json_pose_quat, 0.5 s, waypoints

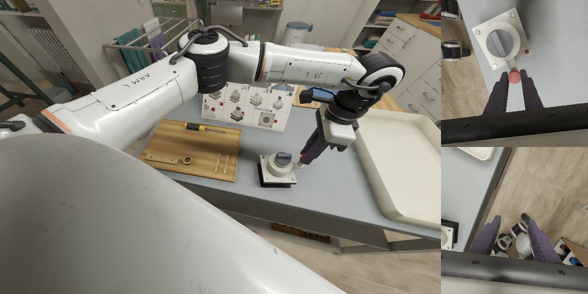R 340 -320 265, 0 0 -100, -80 -60 0, 56. L 500 -53 137, 0 0 -100, 96 27 0, 24. Base. Head 32 52. Camera 133 40 527, 52 32 -79, 53 -85 0
{"right": {"position": [0.340, -0.320, 0.265], "rotation": [0.002, 0.895, -0.446, -0.001], "gripper": 0.056}, "left": {"position": [0.500, -0.053, 0.137], "rotation": [0.002, 0.604, 0.797, 0.000], "gripper": 0.024}, "base": [0.000, 0.000, 0.000], "head": [0.558, 0.914]}

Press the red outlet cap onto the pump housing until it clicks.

{"left": {"position": [0.500, -0.053, 0.116], "gripper": 0.000}}
